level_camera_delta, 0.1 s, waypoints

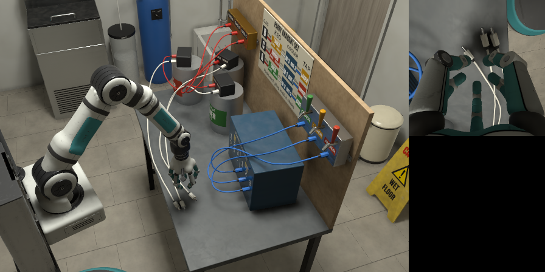R -78 1336 1165, 6 100 -4, -65 7 76, 42, tips 0 -29 147, 28 -9 147, 17 24 147, -17 23 147, -28 -9 146. Base. Camera 1452, 0 68 74, 100 0 0

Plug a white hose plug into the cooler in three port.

R529539508499500502501t500500500i500500500m500500500r500500500l499500500 B500499500
